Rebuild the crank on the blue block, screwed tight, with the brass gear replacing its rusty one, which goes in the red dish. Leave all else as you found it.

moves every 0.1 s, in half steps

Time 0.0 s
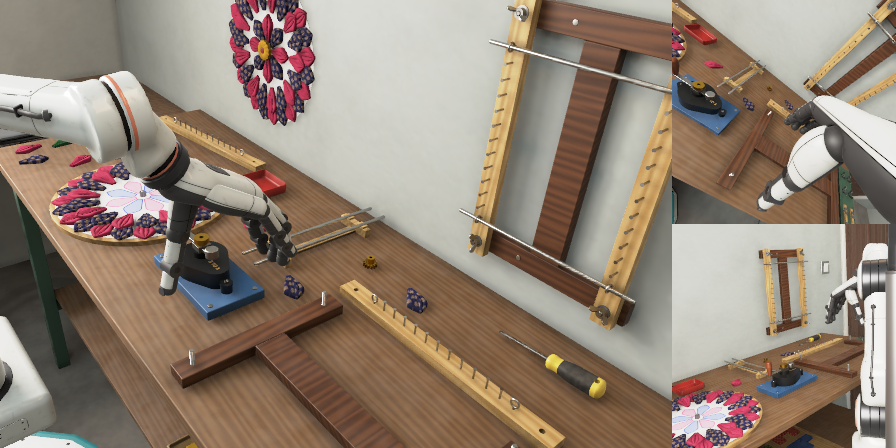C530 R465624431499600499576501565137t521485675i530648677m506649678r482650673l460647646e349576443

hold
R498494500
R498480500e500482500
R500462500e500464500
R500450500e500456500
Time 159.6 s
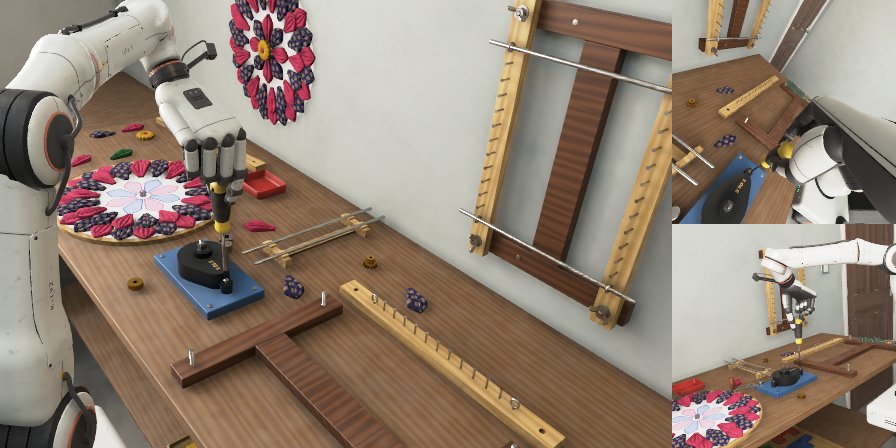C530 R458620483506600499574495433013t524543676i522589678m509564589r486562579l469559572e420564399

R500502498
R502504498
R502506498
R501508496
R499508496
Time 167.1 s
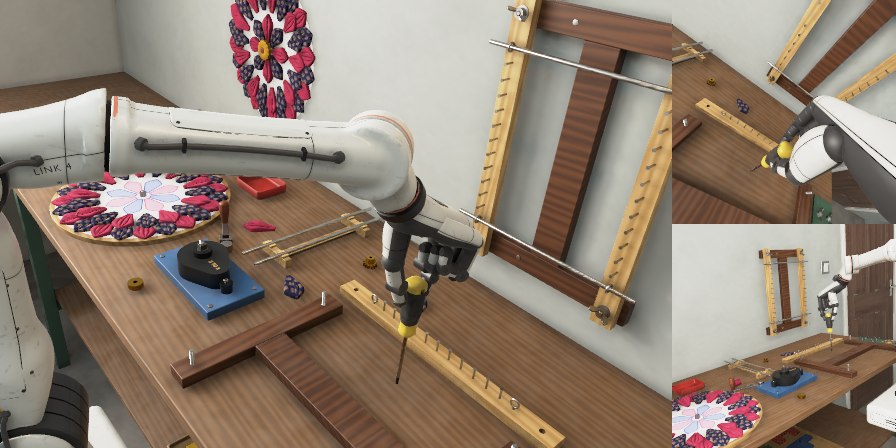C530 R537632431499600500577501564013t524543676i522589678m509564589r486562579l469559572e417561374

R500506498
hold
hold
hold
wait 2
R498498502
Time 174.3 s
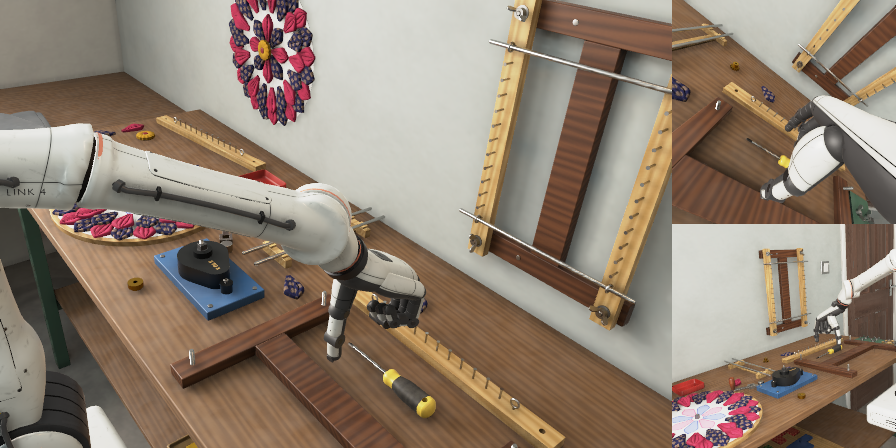C530 R521658439500600499577500563079t521498677i521634678m509562605r486557594l470555585e411561371

R454490538
R452490537
R452490539
R452492537
R452492537
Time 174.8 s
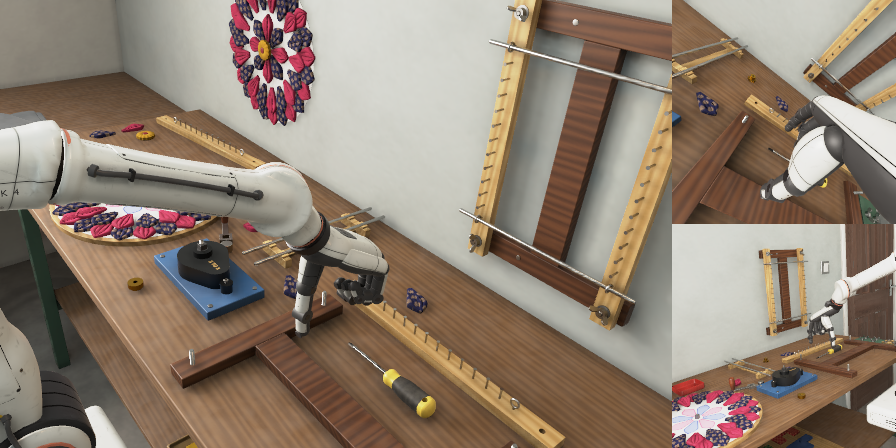C530 R509656448500600499577500563079t521498677i521634678m509562605r486557594l470555585e406562366

R452492537
R454490538
R454490536
R454492536
R454494536
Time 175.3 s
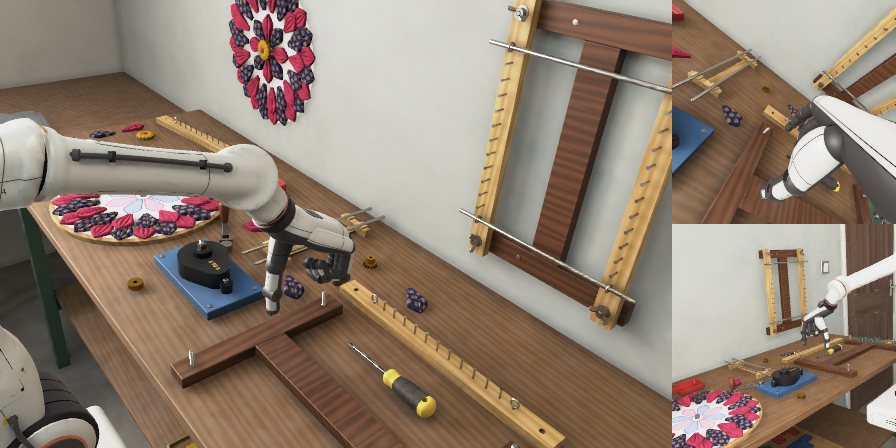C530 R495654459501600499577500563079t521498677i521634678m509562605r486557594l470555585e405563361

R454496538
R452498537
R452502537
R452504537
R454504538
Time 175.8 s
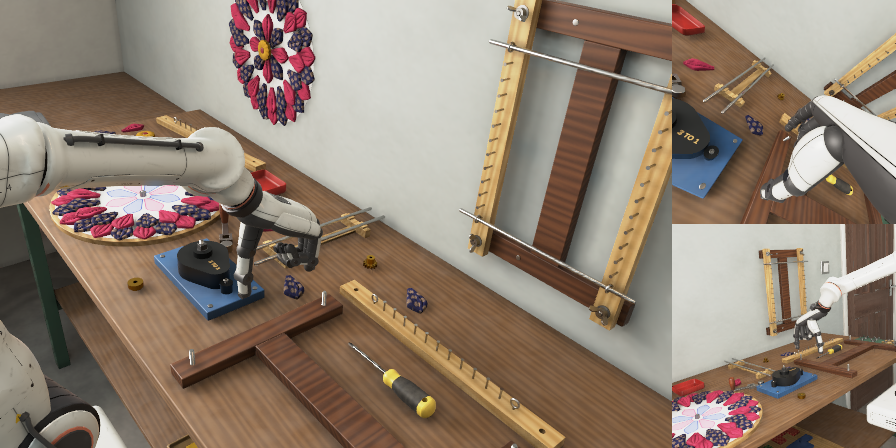C530 R482654470501600499577500563079t521498677i521634678m509562605r486557594l470555585e408563359

R454504538
R452506537
R452506535
R454504536
R454504536500498502500
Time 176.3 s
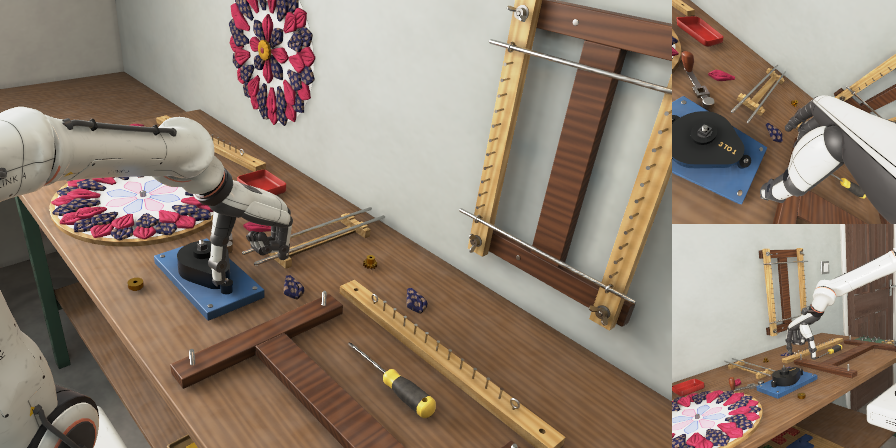C530 R469655480501600500577500563079t521498677i521634678m509562605r486557594l470555585e413562361

R454504536
R454504536
R454504536
R454506536502500502500
R454506536
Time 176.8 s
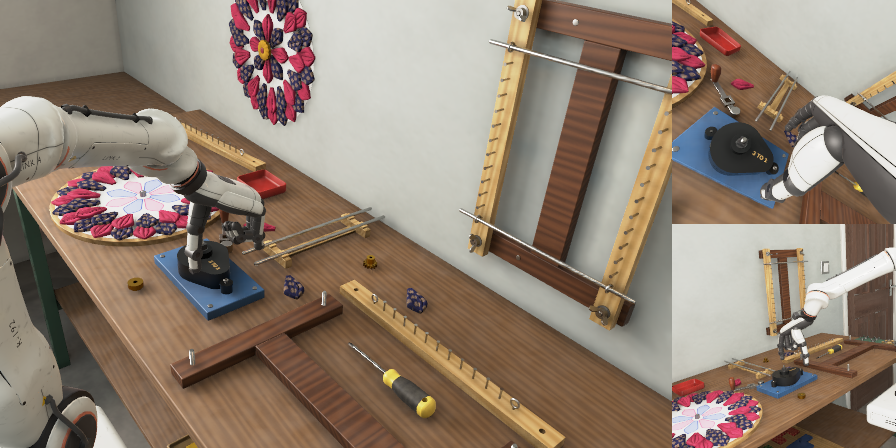C530 R457657491500600499577500564079t521498677i521634678m509562605r486557594l470555585e417561368

R452504537
R452504537
R457504532
R464502527
R479500517
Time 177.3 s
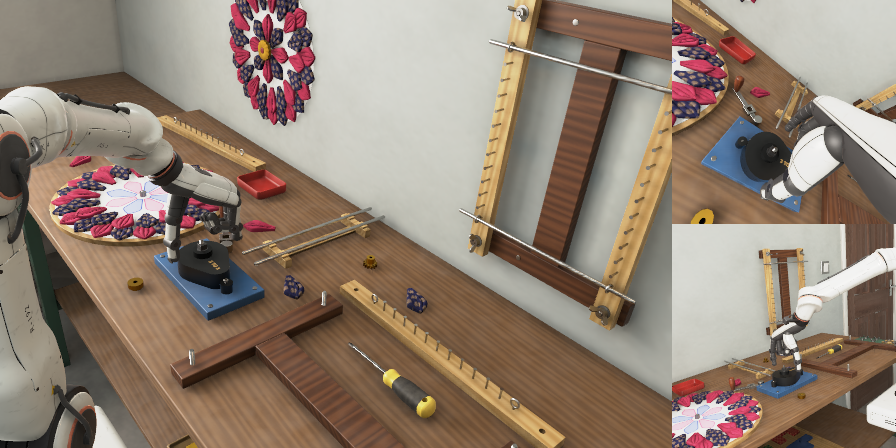C530 R445658500500600500577500564079t521498677i521634678m509562605r486557594l470555585e418561376

R493500505
hold
hold
hold
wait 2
R503498496
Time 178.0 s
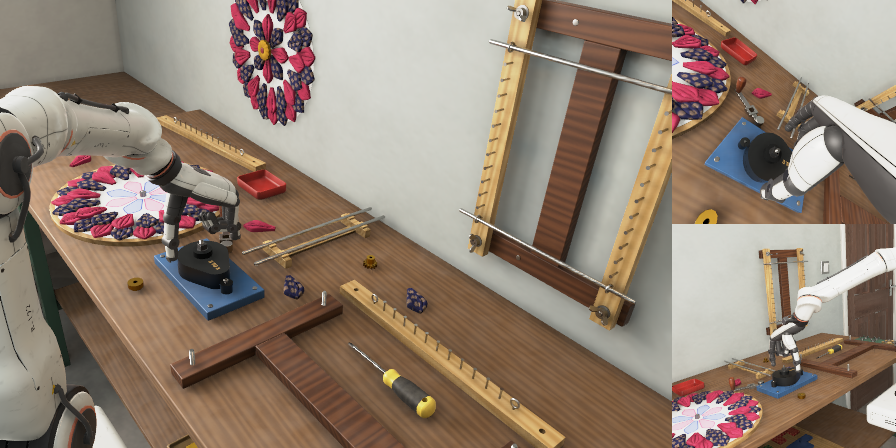C530 R445658500500600500577500564079t521498677i521634678m509562605r486557594l470555585e418561377

hold
hold
hold
R500514500
R498530500
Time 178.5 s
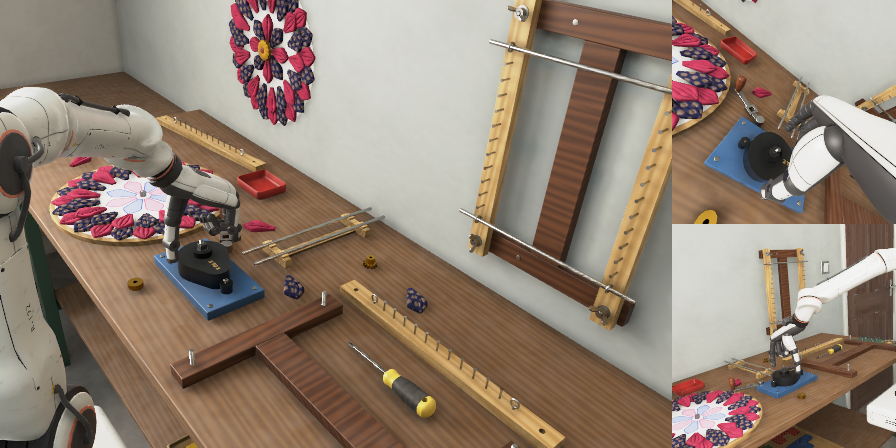C530 R445660500500600500577500564079t521498677i521634678m509562605r486557594l470555585e418561377

R498538500
R498532500500500500500
R498518498
R500506498
hold
hold
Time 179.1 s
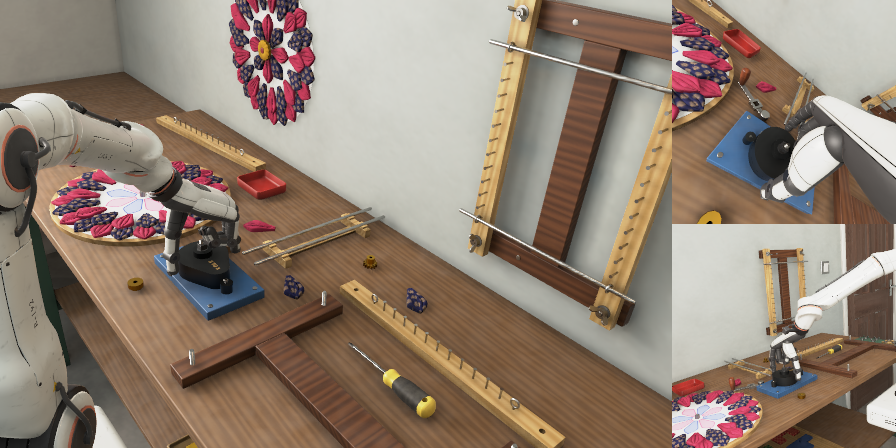C530 R445666500500600500577501564077t521499677i521633678m509562605r486557594l470555585e418561380

Ri500499500
Rt500503500i500497500
hold
Ri500497500
Rt500502500i500497500
Rt500502500i500497500
Rt500502500i500497500
Rt500502500i500497500
Rt500502500i500497500
Rt500502500i500497500
Rt500502500i500497500
Rt500502500i500497500
Ri500497500
Rt500498500i500501500
Rt500511500i500489500m500500498r500500498l500500498
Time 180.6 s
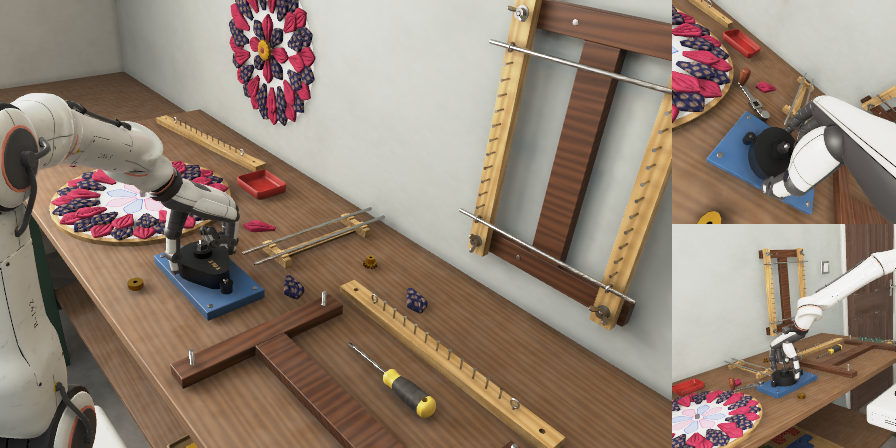C530 R445666500500600500577501564067t521505677i521623678m509562605r486557594l470555584e418561380

Rt501525499i502475498m500500495r500500496l500500496
Rt502535497i503465496r500500496l501500496
Rm500500495r500500496l501501496
Rt502537496i503464495m501500496r500500496l501501496
Rm501500496r500501496
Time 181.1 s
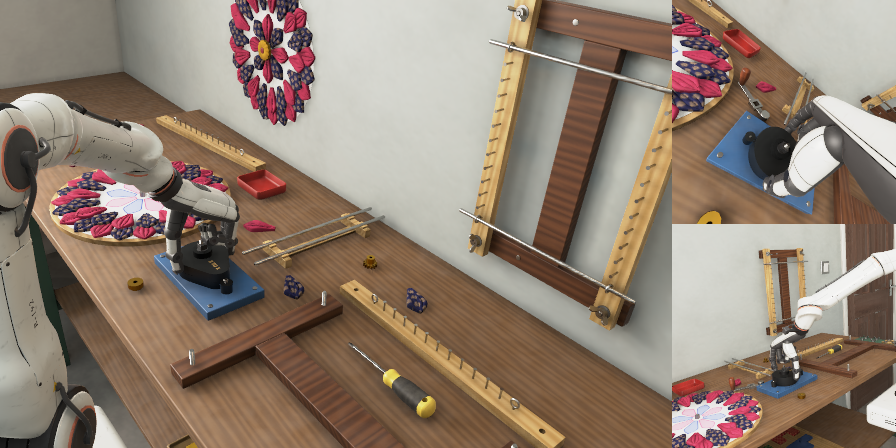C530 R445666500500600500577500564062t522509677i522621678m509562597r486557587l470556578e418561380

Rm500500496r500501496l500501497
Ri503463495m500500496r499501496l500501497
R500496498m500500496r499501496l500501497
Rm500501496r499501497l500501497
R500494498
